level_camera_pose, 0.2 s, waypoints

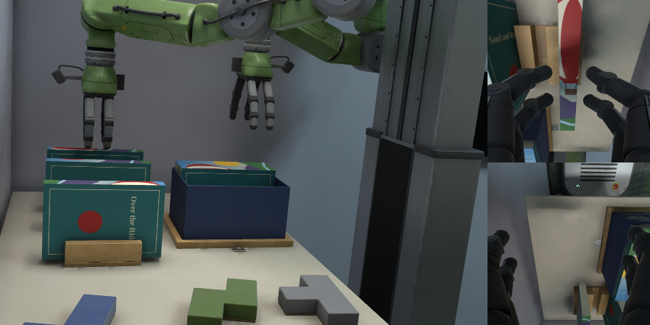R 30 168 1371, 0 100 0, 32 0 -95, 126, tips 18 -74 147, 18 74 147, -18 74 147, -18 -74 147. L -280 218 1227, 0 100 0, -28 0 96, 37, tips 18 26 146, 18 -26 146, -18 -26 147, -18 26 146. Camera 372, 2 19 98, 100 -9 0
R507542593500600500532500405126t500500500i500500500m500500500r500500500 L430555557500600500472500596037t500500500i500500500m500500500r500500500

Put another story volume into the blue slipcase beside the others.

L430557557500600500472500596027t500495500i500505500m500505500r500496500
